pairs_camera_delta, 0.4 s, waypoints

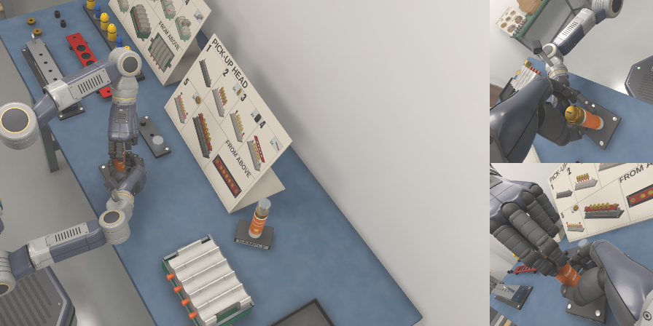R -345 -10 1575, -57 -53 63, 82 -40 41, 28, tips 15 25 124, 21 68 125, 3 69 125, -13 67 122, -28 65 109. L -338 -43 1529, -14 56 82, -4 -83 56, 43, tips 15 -17 124, 24 -75 125, 6 -75 125, -10 -41 61, -22 -40 56. Base. Camera 2268, 14 -56 -82

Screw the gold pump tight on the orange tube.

R: position x=+0 y=+0 z=+0 rotation rx=-0.1 ry=-0.1 rz=+0.1 grip=-15 thumb thumb_x=+0 thumb_y=+20 thumb_z=-6 index index_x=+0 index_y=-11 index_z=-3 middle middle_x=+1 middle_y=-7 middle_z=-2 ring ring_x=+0 ring_y=-4 ring_z=-1 little little_x=+0 little_y=+0 little_z=+0 | L: position x=+1 y=+0 z=+1 rotation rx=+6.0 ry=-23.9 rz=-34.7 grip=-1 thumb thumb_x=+0 thumb_y=-1 thumb_z=+0 index index_x=+0 index_y=-1 index_z=+0 middle middle_x=+0 middle_y=+0 middle_z=+0 ring ring_x=+0 ring_y=+0 ring_z=+3 little little_x=+0 little_y=+0 little_z=+2 | base forward=+0 left=+0 turn_left=+0.0
